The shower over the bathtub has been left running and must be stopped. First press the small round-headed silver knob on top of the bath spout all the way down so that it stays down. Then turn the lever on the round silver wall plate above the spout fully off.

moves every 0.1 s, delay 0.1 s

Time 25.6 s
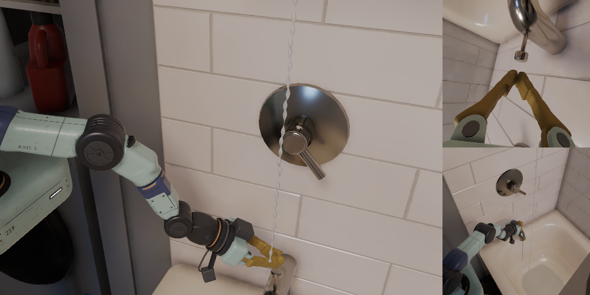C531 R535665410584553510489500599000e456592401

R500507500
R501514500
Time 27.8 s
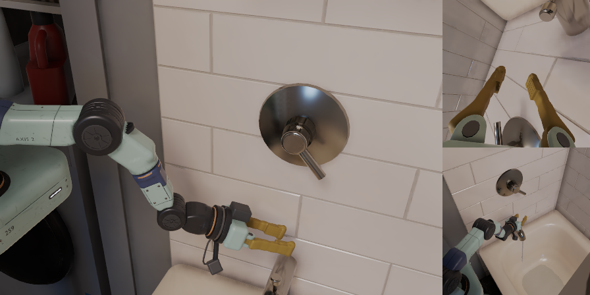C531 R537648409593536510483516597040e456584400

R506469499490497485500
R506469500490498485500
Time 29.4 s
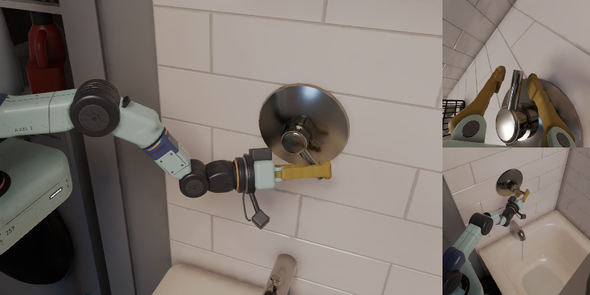C531 R551612415599500514488548587040e456577402

hold
hold
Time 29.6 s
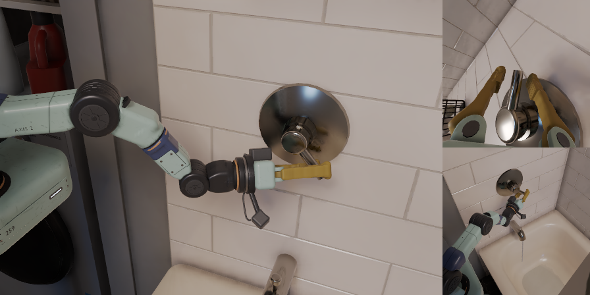C531 R551612415599500514488548587040e456577402

hold
hold
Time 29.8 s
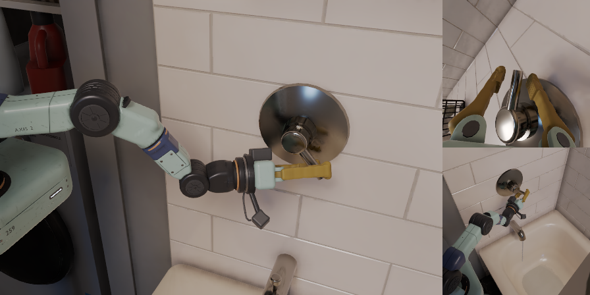C531 R551612415599500514488548587040e456577402

hold
hold
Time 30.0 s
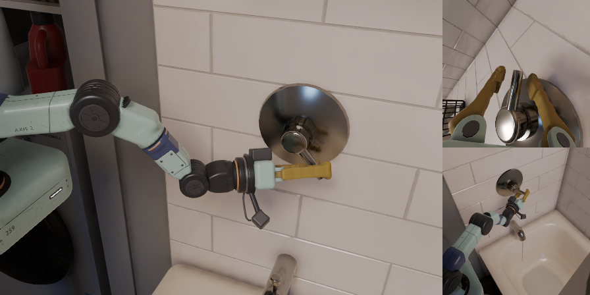C531 R551612415599500514488548587040e456577402

hold
hold
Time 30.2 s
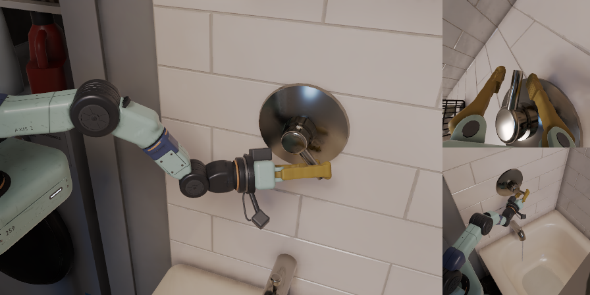C531 R551612415599500514488548587040e456577402

hold
hold
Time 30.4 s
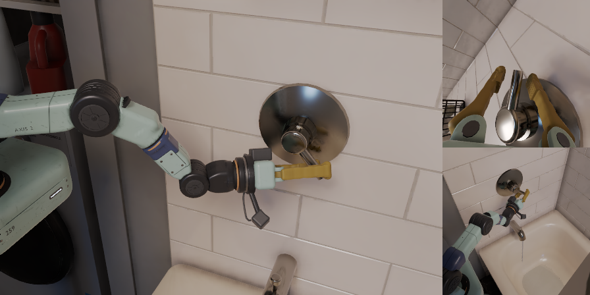C531 R551612415599500514488548587040e456577402

hold
hold
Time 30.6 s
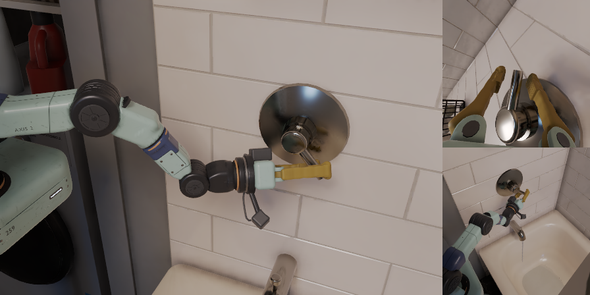C531 R551612415599500514488548587040e456577402

hold
hold
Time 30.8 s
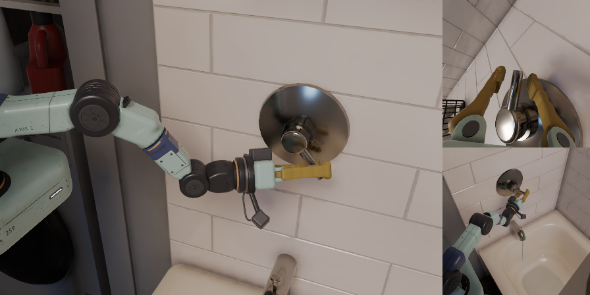C531 R551612415599500514488548587040e456577402

hold
hold
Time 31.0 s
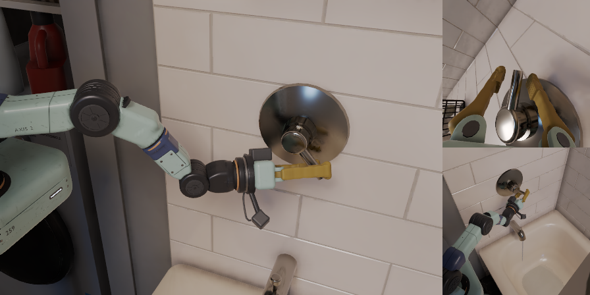C531 R551612415599500514488548587040e456577402

hold
hold
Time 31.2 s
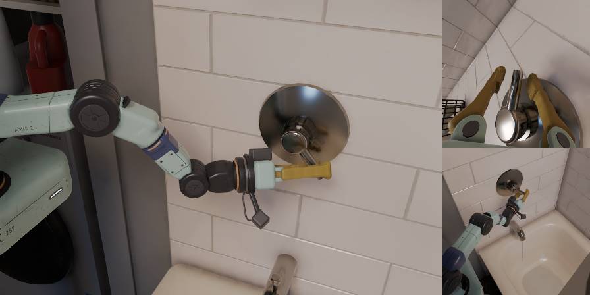C531 R551612415599500514488548587040e456577402

hold
hold
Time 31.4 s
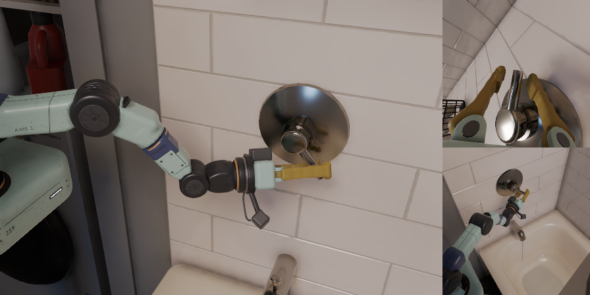C531 R551612415599500514488548587040e456577402

hold
hold
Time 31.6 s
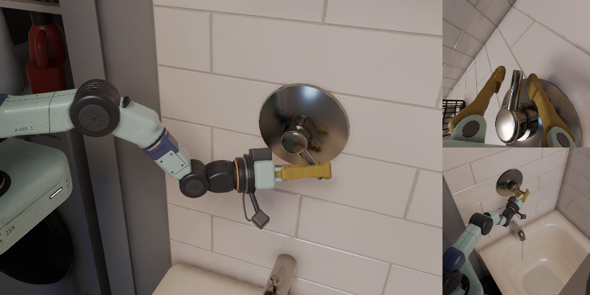C531 R551612415599500514488548587040e456577402

hold
hold
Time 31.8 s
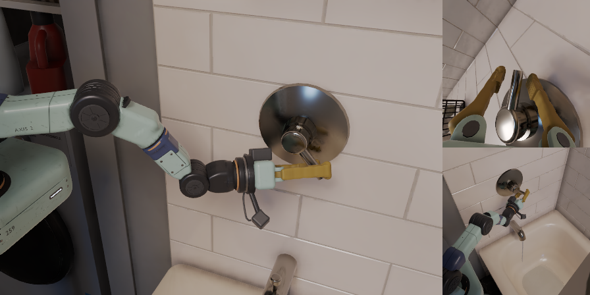C531 R551612415599500514488548587040e456577402

hold
hold
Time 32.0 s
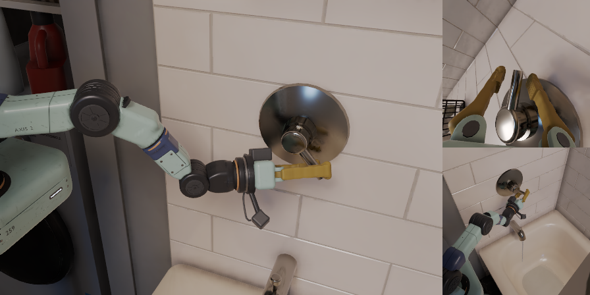C531 R551612415599500514488548587040e456577402

R499501499500500500460
hold
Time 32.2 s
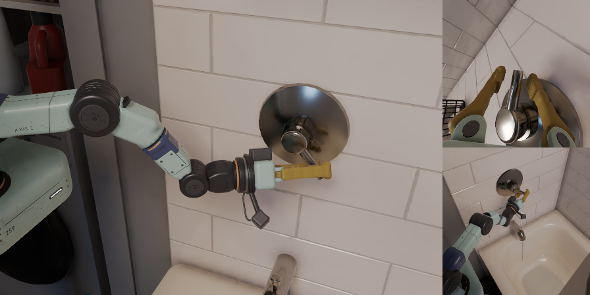C531 R551612415599500514488548587040e456577402

hold
R498500500
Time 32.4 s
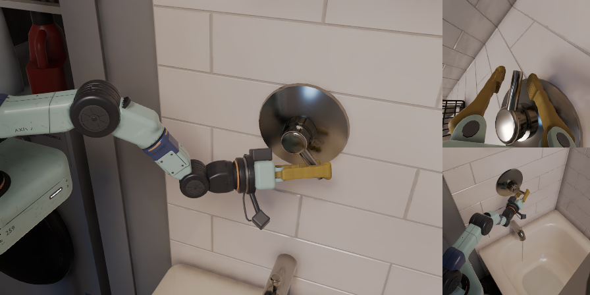C531 R551612415599500514488548587040e456578402

hold
hold
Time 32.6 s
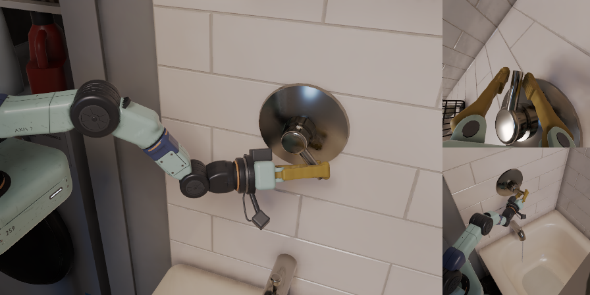C531 R551612415599500514488548587017e456577402

R498500500501500500500
R496502500503501502500
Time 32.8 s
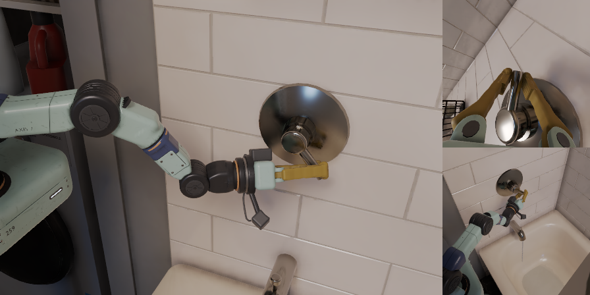C531 R551613415599500514488548587017e456577402

R494504500506501504500
R492506501509501506500
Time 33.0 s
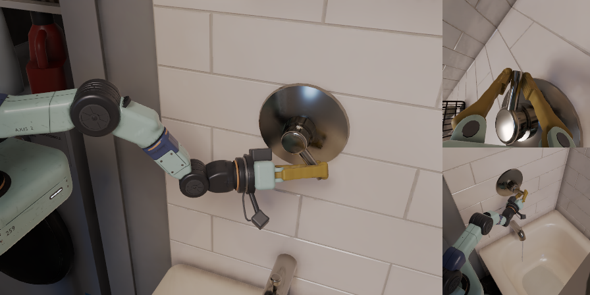C531 R551613415599501513488547587016e456577402

R490507502510501508500
R489507503511500509500
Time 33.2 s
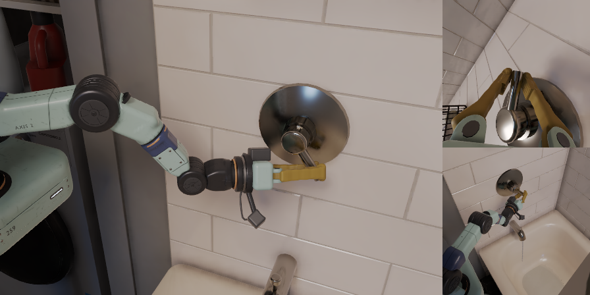C531 R549614416599505513486541590016e455575402

R488507503511500509500
R487506503511501509500
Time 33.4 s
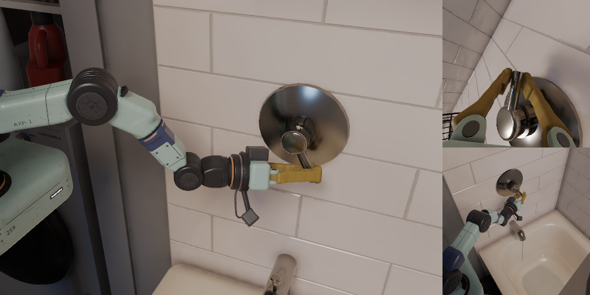C531 R548615416598511513484533593016e455572402

R487505503510501509500
R487504503510501509500
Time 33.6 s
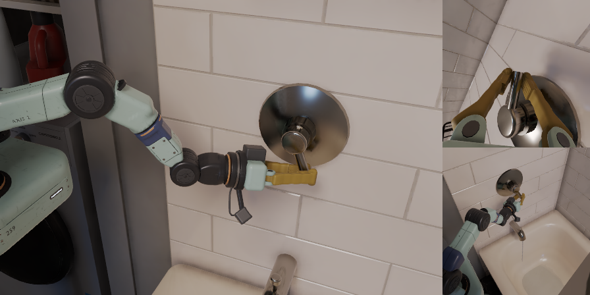C531 R545617417597517514482524595016e454569403

R487503504510501508500
R487502503509502508500
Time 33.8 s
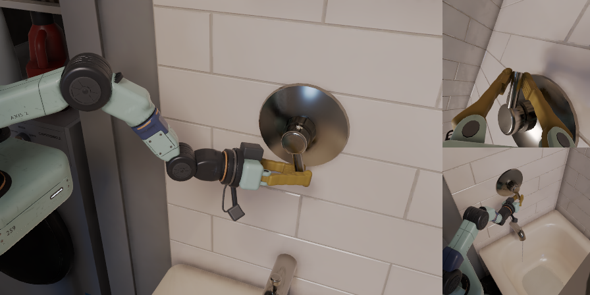C531 R543618418596523515481516597016e453566403

R488501503507502507500
R490500503504501503500
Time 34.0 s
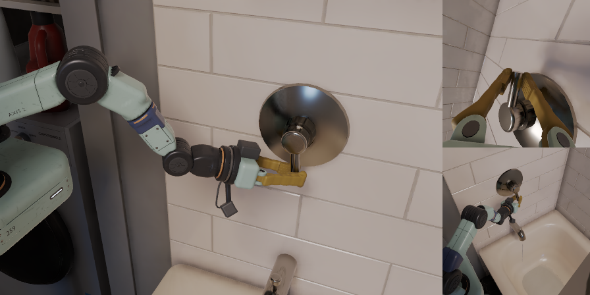C531 R541618419595528516481508598016e452564403

R491499502
R494499501500499500500
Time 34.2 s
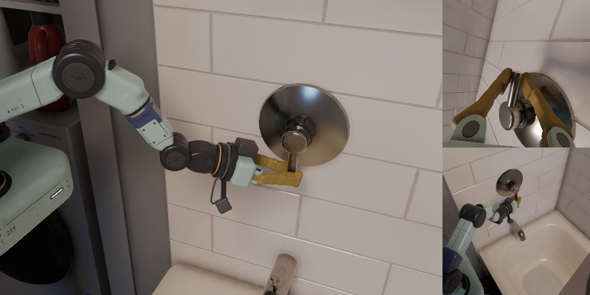C531 R539619420594531516482504598016e451562403

hold
hold
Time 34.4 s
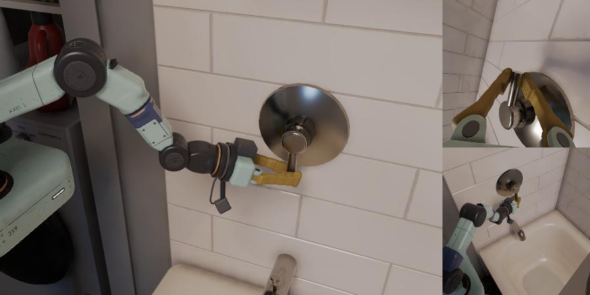C531 R539619420594531516482504598016e450561404

hold
R497499500500500500500
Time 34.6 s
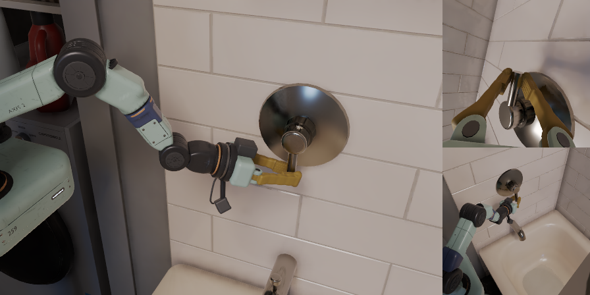C531 R539619420594531516482504598016e451561403

hold
hold
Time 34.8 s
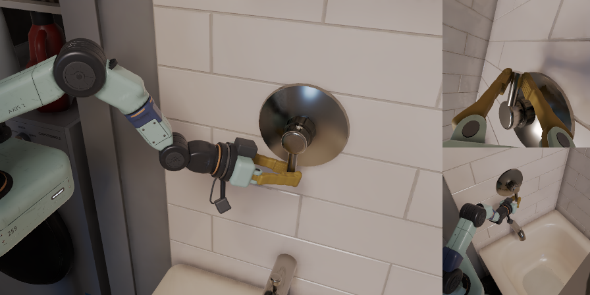C531 R539619420594531516482504598016e451562404

hold
R498500500
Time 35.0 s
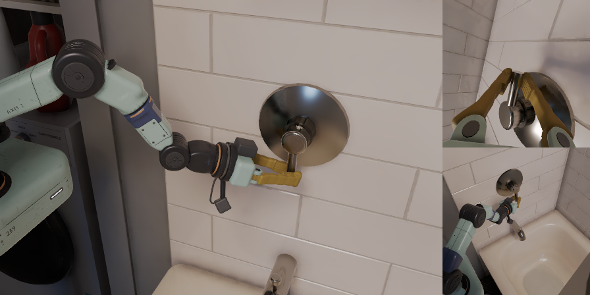C531 R539619420594531516482504598016e451562404

hold
hold
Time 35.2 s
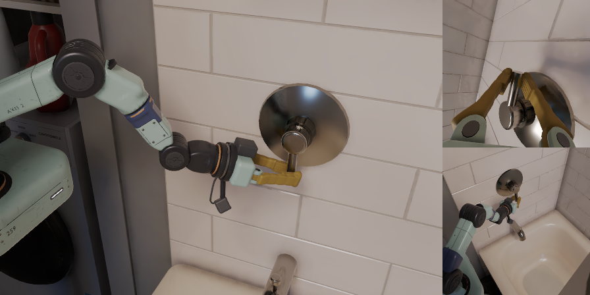C531 R539619420594531516482504598016e451562404

hold
hold
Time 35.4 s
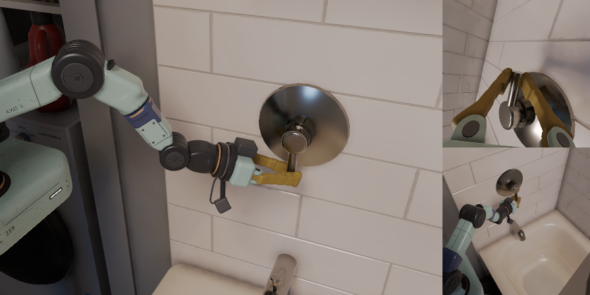C531 R539619420594531516482504598016e451562404

hold
hold
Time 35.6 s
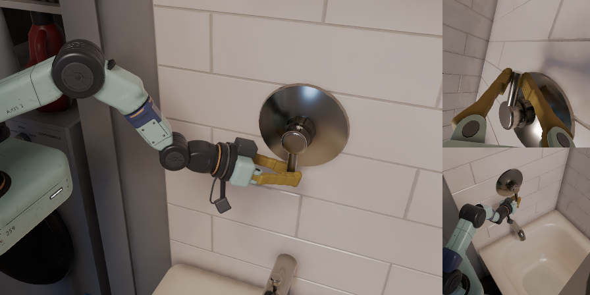C531 R539619420594531516482504598016e451562404

hold
hold
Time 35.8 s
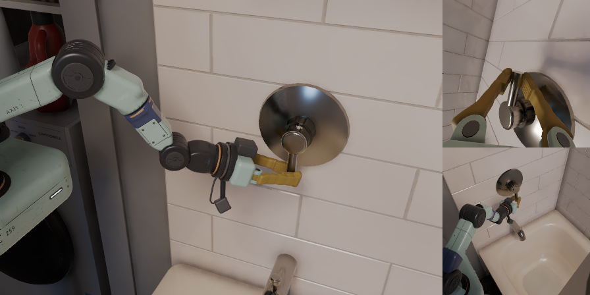C531 R539619420594531516482504598016e451562404

R499500500500500500534
hold
